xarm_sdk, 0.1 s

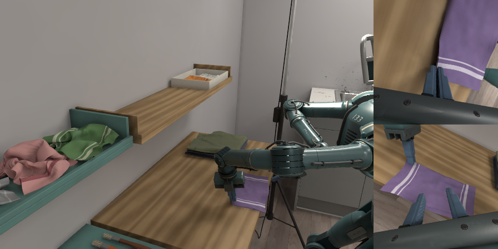R 383 47 895, 81 22 -54, 48 -77 42, 40. L 508 179 825, -12 -29 -95, -97 -17 18, 3. Base. Camera 243 1227 1509, 38 -86 -33, -91 -41 1
right.set_servo_cartesian([383.2, 47.2, 895.0, 142.0, -46.8, 62.0])
right.set_gripper_position(310)
left.set_servo_cartesian([508.3, 178.5, 824.9, 169.4, -14.9, -77.5])
left.set_gripper_position(19)
base.move(0.0, 0.0, 0.0)

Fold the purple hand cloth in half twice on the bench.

right.set_servo_cartesian([372.1, 62.4, 888.7, 132.3, -42.9, 71.3])
left.set_servo_cartesian([508.2, 178.6, 824.9, 169.4, -14.9, -77.5])
left.set_gripper_position(43)
